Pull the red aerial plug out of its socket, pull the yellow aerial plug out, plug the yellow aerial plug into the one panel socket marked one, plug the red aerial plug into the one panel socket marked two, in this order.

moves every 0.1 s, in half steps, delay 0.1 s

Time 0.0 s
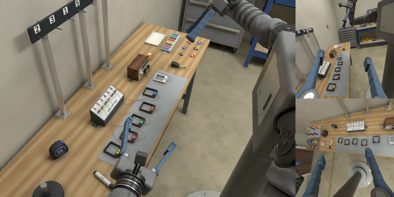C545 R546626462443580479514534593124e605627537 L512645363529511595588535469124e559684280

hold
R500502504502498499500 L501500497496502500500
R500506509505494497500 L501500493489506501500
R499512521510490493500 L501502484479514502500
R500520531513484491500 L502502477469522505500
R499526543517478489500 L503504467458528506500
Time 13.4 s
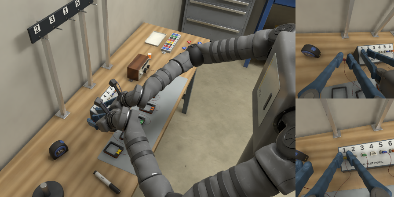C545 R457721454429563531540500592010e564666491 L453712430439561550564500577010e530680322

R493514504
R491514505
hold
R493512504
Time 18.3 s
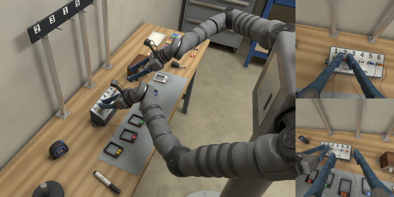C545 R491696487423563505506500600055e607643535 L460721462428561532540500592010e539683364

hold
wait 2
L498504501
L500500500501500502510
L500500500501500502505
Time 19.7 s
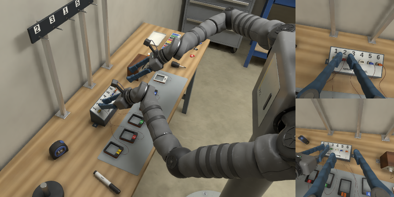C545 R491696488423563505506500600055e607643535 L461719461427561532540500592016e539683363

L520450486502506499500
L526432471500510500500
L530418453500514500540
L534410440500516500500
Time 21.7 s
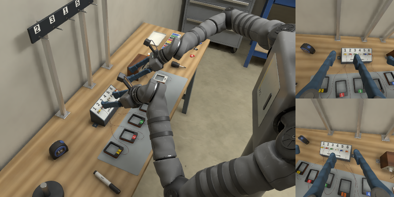C545 R491696488423563505506500600055e607643535 L472692441434561544555500583056e536687339

done
